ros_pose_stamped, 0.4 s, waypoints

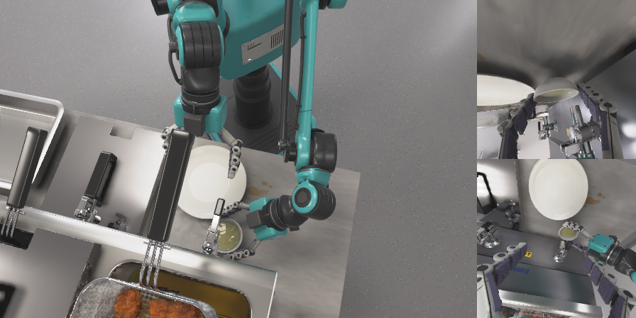R 457 -379 238, 37 -34 -87, 68 73 0, 110. L 566 -407 55, -23 -71 -67, 95 -31 0, 83. Camera 703 -396 911, -31 12 -94, 51 86 -6
right_pose: {position: {x: 0.4565, y: -0.3793, z: 0.2380}, orientation: {x: 0.354, y: 0.899, z: -0.093, w: 0.240}}
right_gripper: {position: 0.1099}
left_pose: {position: {x: 0.5663, y: -0.4070, z: 0.0549}, orientation: {x: 0.737, y: 0.538, z: -0.331, w: 0.240}}
left_gripper: {position: 0.0831}

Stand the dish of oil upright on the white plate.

right_pose: {position: {x: 0.4365, y: -0.3892, z: 0.2591}, orientation: {x: 0.354, y: 0.898, z: -0.094, w: 0.242}}
right_gripper: {position: 0.1160}
left_pose: {position: {x: 0.5105, y: -0.3909, z: 0.0574}, orientation: {x: 0.738, y: 0.537, z: -0.331, w: 0.238}}
left_gripper: {position: 0.0734}
